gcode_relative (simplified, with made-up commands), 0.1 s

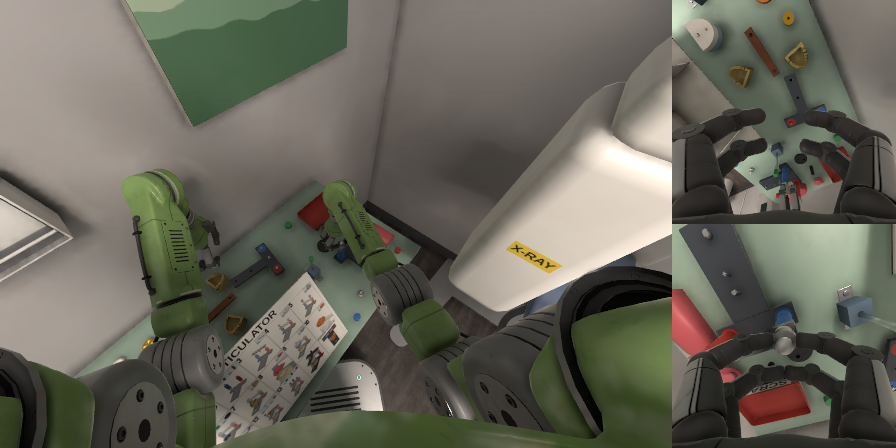R 541 -72 903, 0 0 -100, -38 93 0, 18, tips 19 -16 130, 18 18 131, -18 7 125, -18 -7 125. L 451 292 1063, 1 0 -100, 99 16 0, 37, tips 18 26 130, 18 -26 131, -18 -26 130, -18 26 130. Base. Head -7 56. Camera 104 -7 1662, 56 -7 -83, -12 -99 0

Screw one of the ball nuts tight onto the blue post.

T1 G91 G1 X-0.9 Y-4.1 Z0.3 A-0.1 B-0.2 C-11.7 S3.5
T2 G91 G1 X0.0 Y0.0 Z0.0 A0.0 B0.0 C0.0 S36.3
